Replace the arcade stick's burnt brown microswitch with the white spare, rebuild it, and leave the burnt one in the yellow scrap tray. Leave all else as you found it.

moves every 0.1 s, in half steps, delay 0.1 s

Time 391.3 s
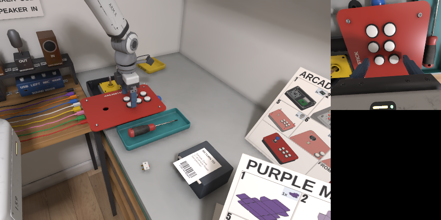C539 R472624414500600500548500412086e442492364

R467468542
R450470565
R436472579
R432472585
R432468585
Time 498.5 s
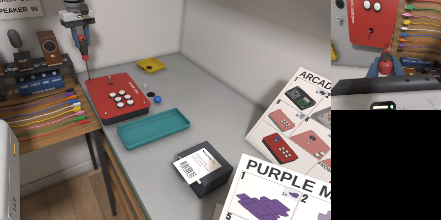C539 R425587449499600499426499432031e413484367

R502502498500616500500
R502502498500616500500
R500502498500616500500
R500502498500616500500
R500502498498616500500
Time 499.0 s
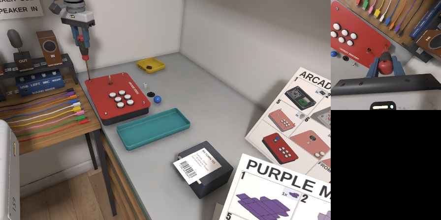C539 R425587448499600500406499533031e413484367

R500502500498616500500
R498502500498616500500
R498502498500616500500
R498502498500616500500
R498502500500616500500
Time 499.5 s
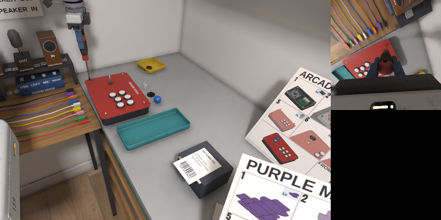C539 R424587448500600500485500599031e412484367

R498502502498616500500
R498502502500616500500
R500502500500616502500
R500502502500616502500
R500502502500608500500
